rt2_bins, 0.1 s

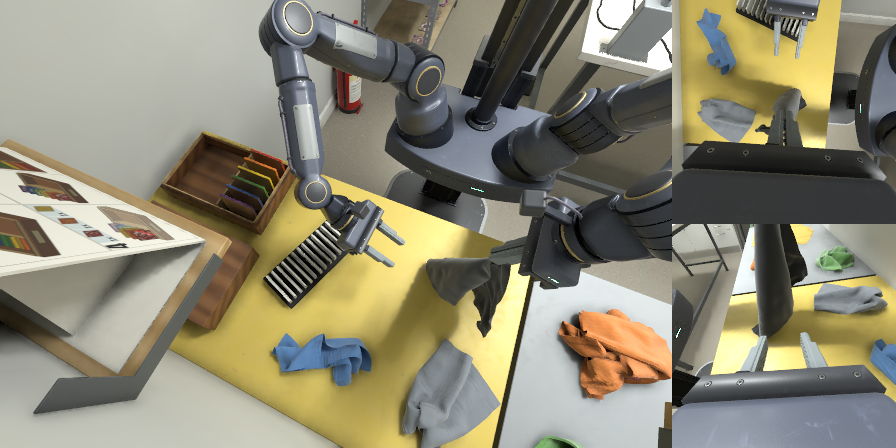R 483 -81 136, 3 87 -50, 100 -5 -1, 47. L 485 78 309, 0 -34 -94, -100 0 0, 2. Base. Camera 740 -70 801, -36 -21 -91, -43 90 -4

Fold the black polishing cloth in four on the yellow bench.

0 128 129 130 137 127 129 139 127 127 138 124 129 128 247 128 128 128
